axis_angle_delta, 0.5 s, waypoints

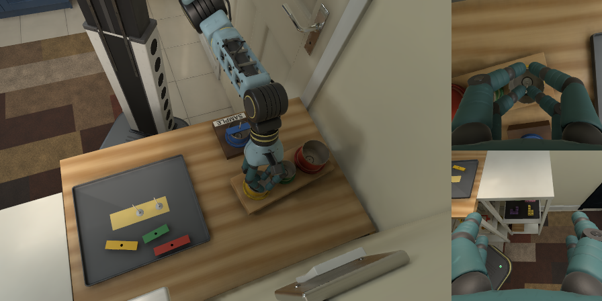R 391 -289 248, 60 48 -65, 59 -81 -5, 112, tips 19 -66 131, 19 66 131, -19 66 131, -19 -66 131. L 292 578 114, 35 22 -91, 46 -89 -4, 2, tips 19 10 129, 19 -9 129, -19 -8 130, -19 7 130. Base. Camera 546 514 734, -45 -7 -89, -27 96 6

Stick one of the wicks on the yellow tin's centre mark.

right position: 0.0 0.1 -0.1; rotation: -0.37 -0.91 0.21 0.1
left position: 0.0 0.1 0.2; gripper: 0.2; thumb: 0.0 -0.1 0.0; index: 0.0 0.0 0.0; middle: 0.0 0.3 -0.1; ring: 0.0 -0.2 -0.1
base: 0.0 0.0 0.0
